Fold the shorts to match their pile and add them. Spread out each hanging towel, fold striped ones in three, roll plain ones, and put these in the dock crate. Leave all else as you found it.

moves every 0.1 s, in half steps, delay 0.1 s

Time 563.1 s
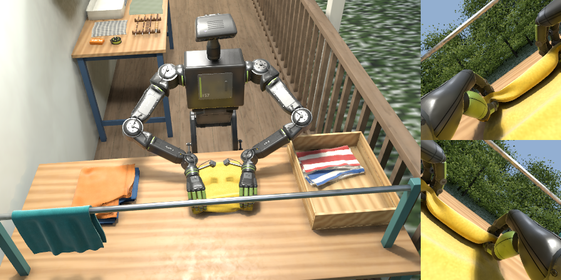C541 R485817506516573434517432429006t516536623i521557626m504555626r487549622l472551609e406767579 L527816509491573432508568573007t516464623i521442625m503441625r487447622l472446609e596765588

R499490484502500499500 L501490483503500501500
R500490485502500499500 L502490485503500501500
R502486485502500499500 L502488487502500499500
R501484491 L501484491
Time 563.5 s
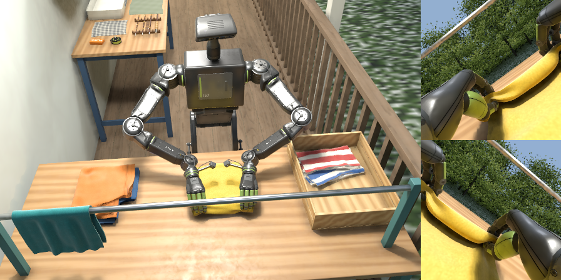C541 R486815502516574435517433428006t516536623i521557626m505555626r487549622l472551609e407765578 L527814505491574434508567574007t516464624i521442625m503441625r487447622l472446609e596764587

R499482498498500501500 L501480497
R498482507496500501500 L500482506496500499500
R500482513494500500500 L500484513494500500500
R499490517 L499490517494500500500e503498501
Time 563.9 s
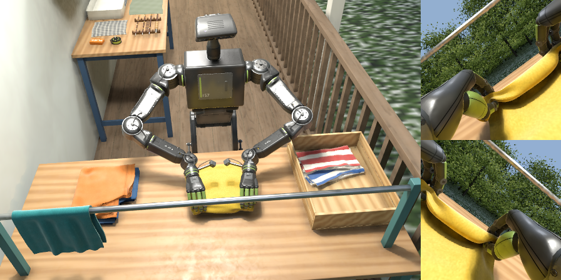C541 R486812503516573433517431429006t516536623i521557626m504555626r487549622l472551609e406764578 L527811505491573432508569572007t516464624i521442625m503441625r487447622l472446609e597763587

R498496520496502499500 L500496519
R498500520496502499500 L500500521496498499500
R500502521496500499500 L500502521496498499500
R498504520496500499500 L500504519496500499500
